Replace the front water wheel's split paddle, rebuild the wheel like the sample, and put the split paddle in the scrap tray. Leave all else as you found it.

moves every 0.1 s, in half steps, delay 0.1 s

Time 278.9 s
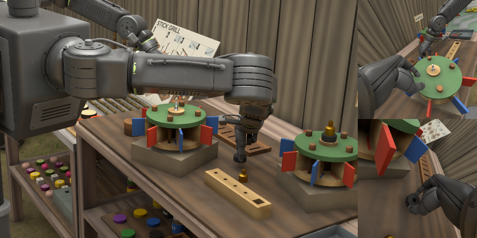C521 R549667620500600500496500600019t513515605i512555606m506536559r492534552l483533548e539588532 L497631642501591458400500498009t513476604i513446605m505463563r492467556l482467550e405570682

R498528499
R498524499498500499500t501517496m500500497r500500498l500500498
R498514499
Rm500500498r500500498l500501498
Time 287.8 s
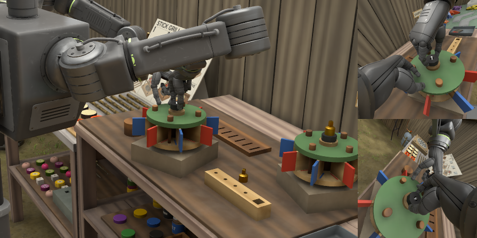C521 R505635629500600499473501596018t512517604i512558605m505537553r491536547l482535543e536567541 L497639642501591458400500498009t513476604i513446605m505463563r492467556l482467550e407573682

R500502500503620499500
R502502501503624499500t504516496e490510561
R500500500503624499500e475486583
R500502500503624499500e451448606
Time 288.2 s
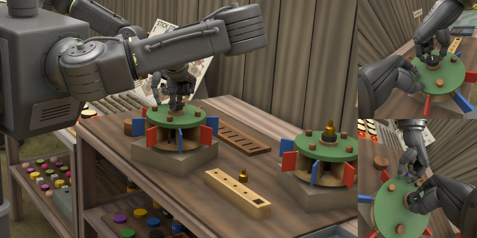C521 R505636629499600500542501591018t512518604i512558605m505537553r491536547l482535543e535567545 L497639642501591458400500498009t513476604i513446605m505463563r492467556l482467550e407573682

R498500499502600497500e445436595
R499500497500560496500
R499500497
hold
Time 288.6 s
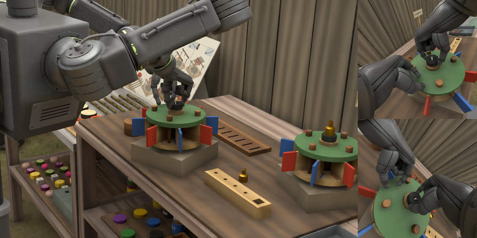C521 R505635629500600501582499557018t512518604i512558605m505537553r491536547l482535543e528558560 L497639642501591458400500498009t513476604i513446605m505463563r492467556l482467550e407573682

R499500497500502500500
hold
hold
hold
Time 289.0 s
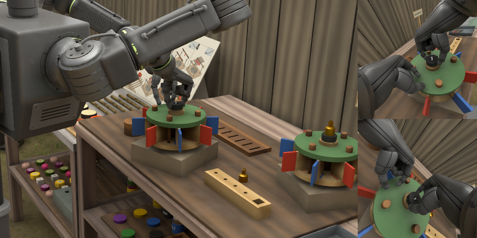C521 R505635629500600501583499556018t513518604i512558605m505537553r491536547l482535543e527558561 L497639642501591458400500498009t513476604i513446605m505463563r492467556l482467550e407573682

Rt502515497
Rt501507499i501493499e494490503 L499502497
R498498499t500499500i500501500 L499504497
L498506499
R501498498500492500500t500498500i500501500 L498506499
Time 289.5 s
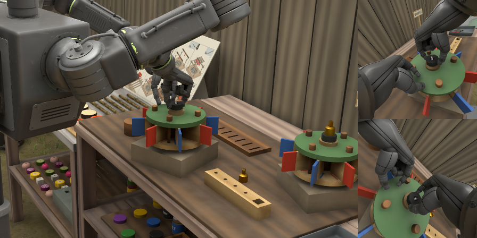C521 R505635629500600501583499556019t513517604i512559606m505537553r491536547l482535543e527557561 L497639642501591458400500498009t513476604i513446605m505463563r492467556l482467550e407573682

R501500498500454500500t500498500i500502500e516500463
R501500498500410500500t500497500i500503500
R499500497500376500500t500495500i500507500m500499504r500500502l500499502e532502412
R500500496500366500500m500499506r500498505l500499504e533516411
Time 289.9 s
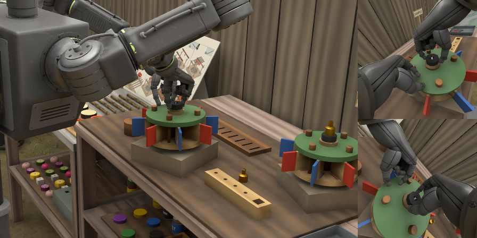C521 R505635629500600500568500573023t512514604i512561606m505537553r491536547l482535543e529556556 L497640642501591458400500498009t513476604i513446605m505463563r492467556l482467550e407573682

R500498496500374500500t500499500m500500507r500499503e524518431 Li499500501
R499498497502388501500i500501500m500500505r500498505
R502498501502400501500m500500503r500499504l501499503e513522477 Li499499501
R501496503503406502500m500500502 Li499498500
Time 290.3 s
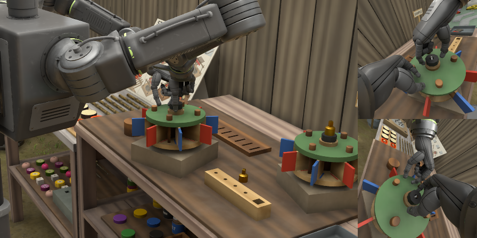C521 R505636628500600498500502600028t512511604i512567606m505536560r491535552l482534547e533558544 L497640642501591458400500498008t513476604i513447605m505463563r492467556l482467550e407573682

R501498503502406501500
R500500500502400501500r500500501l500500501 Li499498500
R499500497502386501500l500500501e513594533
R497498498501372503500 Li499497500
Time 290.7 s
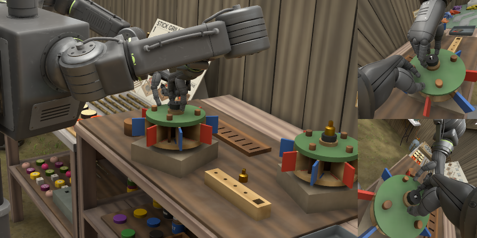C521 R506636629501600499446501584028t512512604i512567606m505536562r492534555l482533549e537569542 L497640642501591458400500498008t513476604i513447605m505463563r492467556l482467550e407573682

R497498498501362503500e486556584
R496498500501370503500e476534594
R496498500502410501500 Li499497501
R497498498500454500500 L498502496
